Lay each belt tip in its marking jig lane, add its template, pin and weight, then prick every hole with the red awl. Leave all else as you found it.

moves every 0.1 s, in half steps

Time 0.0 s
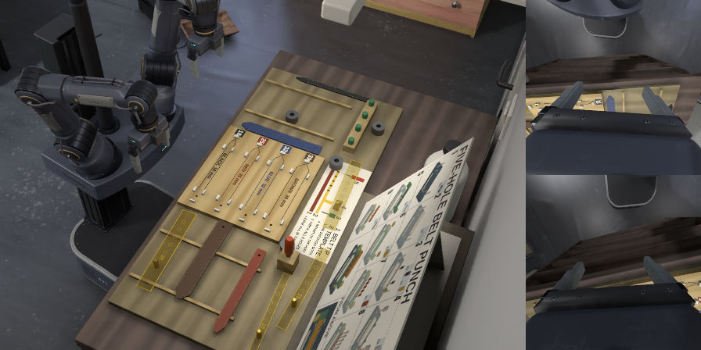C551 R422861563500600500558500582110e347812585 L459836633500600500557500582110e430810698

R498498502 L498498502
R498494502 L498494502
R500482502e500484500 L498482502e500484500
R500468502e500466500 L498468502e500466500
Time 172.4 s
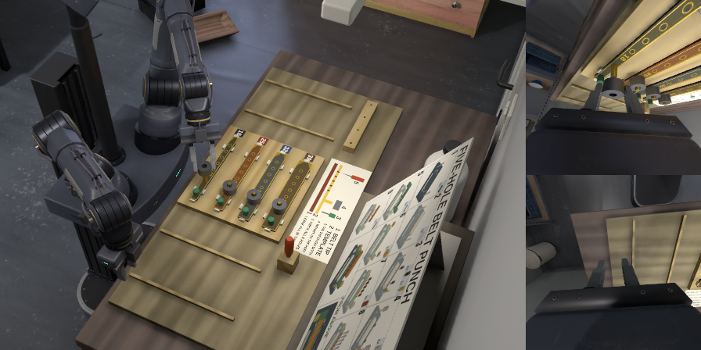C551 R422838455500600500543500590030e379790520 L460860551510583445598500518039e436786656

L498528502e497496486
L498538502e498496482
L498540504
L500532504
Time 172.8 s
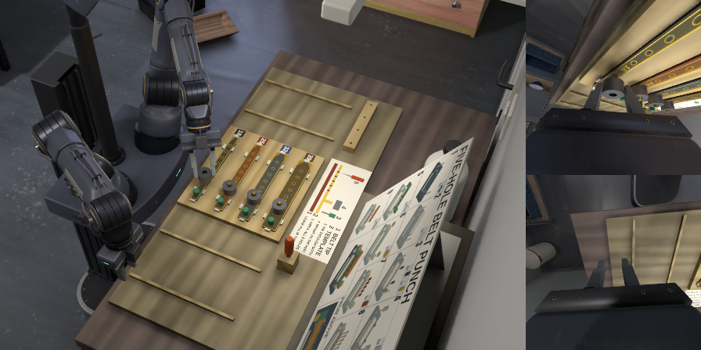C551 R422838455500600500543500590030e379790520 L460866551509582444599500517039e436785653

L498522504500500500517
L498510502
hold
hold
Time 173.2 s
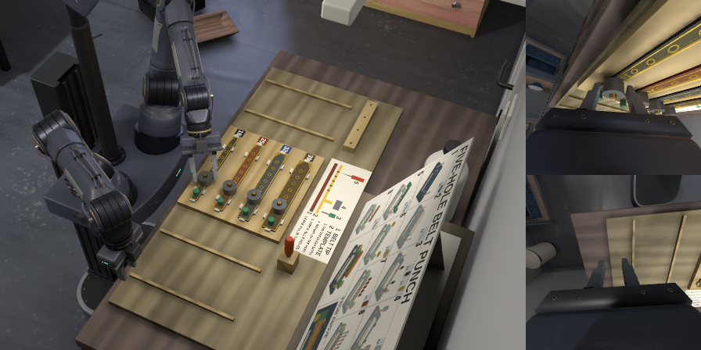C551 R422838455500600500543500590030e379790520 L460871551509582444599500517054e437785651

hold
hold
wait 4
L498498504
hold
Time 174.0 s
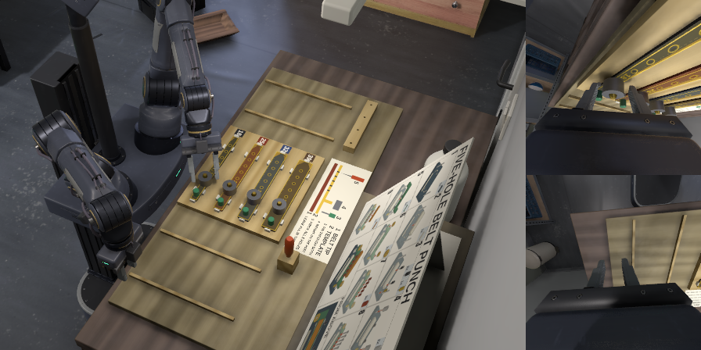C551 R422838455500600500543500590030e379790520 L460871551509582444599500517056e437785651

hold
hold
R513498507500500498509 L500484504
R533498513498498496500 L500466504500498500500
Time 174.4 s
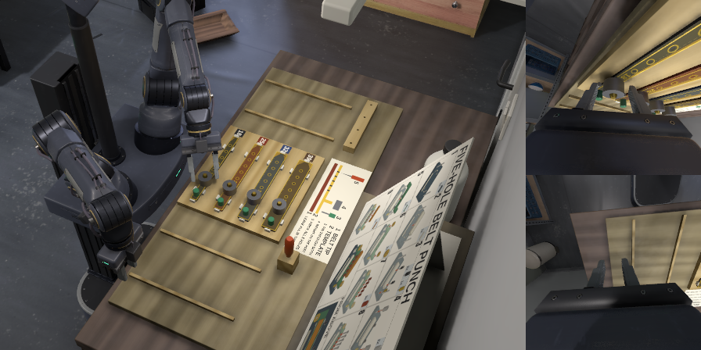C551 R422838455500600500543500590030e379790520 L460870551509582444599500517056e437785652

R564498523497498494500 L501440508502494500500
R589496531495498489500 L505422515506490501500
R609496537493498487500 L515418530510484503500
R622498541493496485500 L524420545512480503500
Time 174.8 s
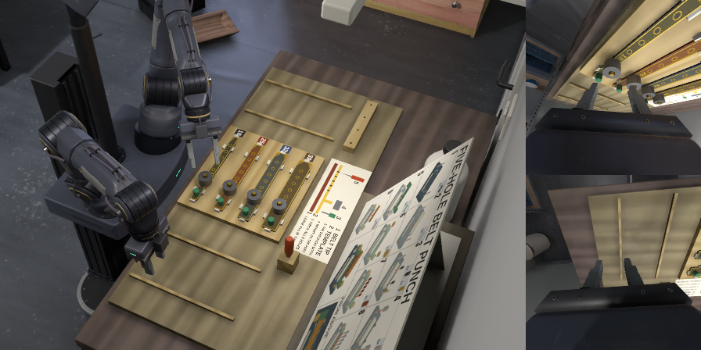C551 R437838460506600498542499591039e384790519 L461857553512584447598500522056e435786658

R628498541493496485500 L536430564514478503500
R624496541493498485500 L544444579514476505500
R626496541493496485500 L551456594516474506500
R628498541494496483500 L557464608516474506500
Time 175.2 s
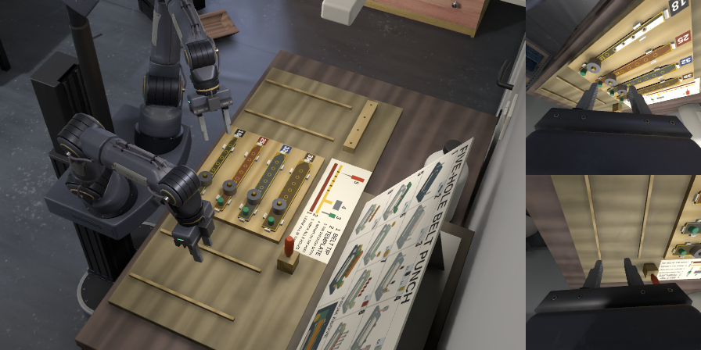C551 R465838468516598493540500592039e396792519 L469843567517589458592501539056e434788668

R628498541494496483500 L563474615515472508500
R624496541494498483500 L562484617517472510500
R625498539494498483500 L562492617517472510500
R623502537493496485500 L563496615515472510500
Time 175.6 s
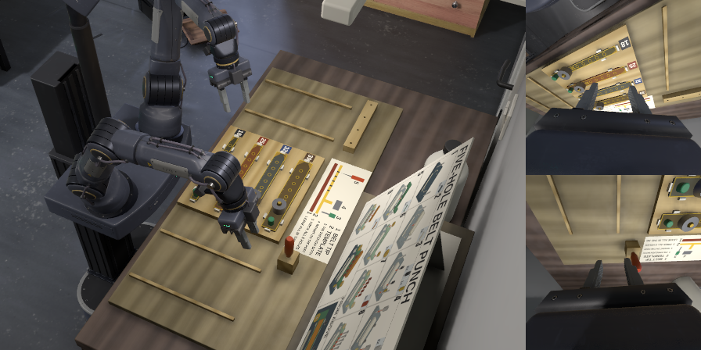C551 R497837478529595489537499593039e412798520 L484838595518595474581501559056e432790676

R613512536493496485500 L562500617515472512500
R593522530495498487500 L563502615515472514500
R558526520497498490500 L561502615513472513500
R527526509 L561502615513472511500
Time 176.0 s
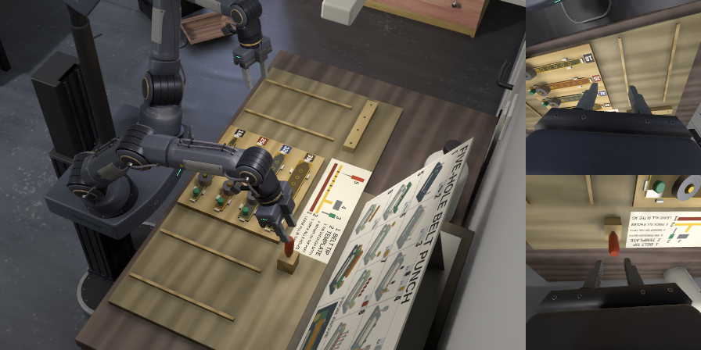C551 R518842485537592487535499594039e425804522 L498838620512598487566502575056e430791677

R504514502 L557500614513472511500
R498506500 L559500613511472513500
L554502600509476513500
L547502587509478511500
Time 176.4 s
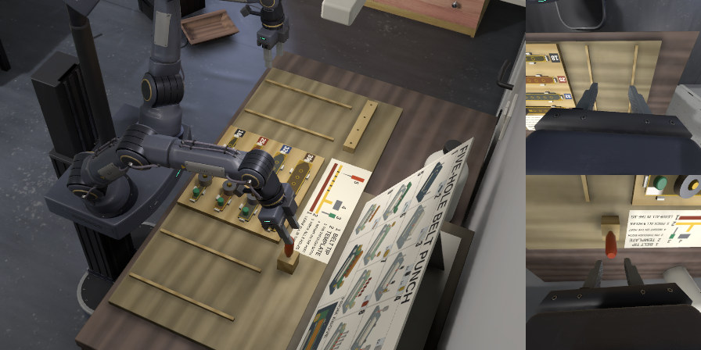C551 R519844485538592487535499594039e425804522 L511838644504600496550501587056e434788670

L534500564507484507500
L518498538504492504500e521496470
L506498519e510498481
Le503500492
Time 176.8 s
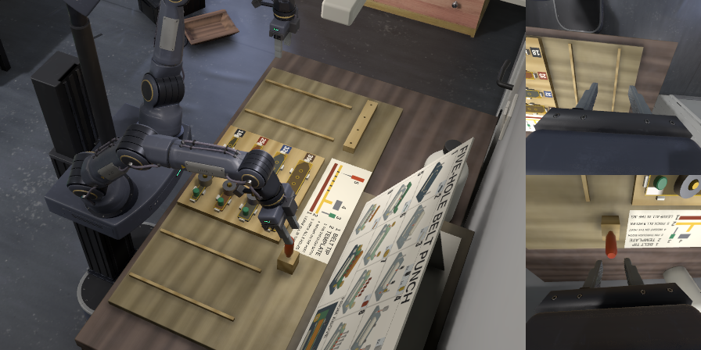C551 R519844485538592487535499594039e425804522 L516838654499600499543501590056e439787663

hold
hold
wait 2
R496498500 L496498498
L496498496
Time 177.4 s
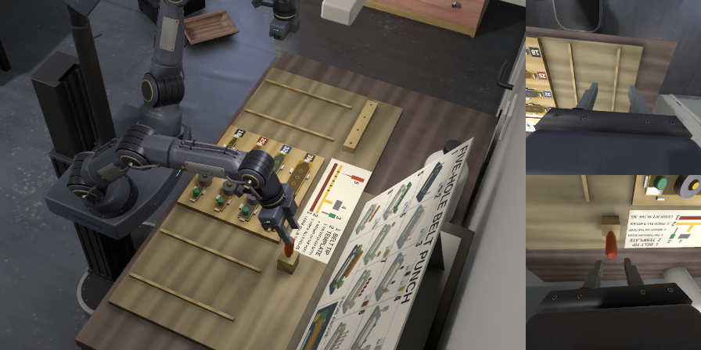C551 R519844485538592487535499594039e425804522 L516838654500600499543501590056e439787663

hold
R496498500
hold
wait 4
R498514498498500498500
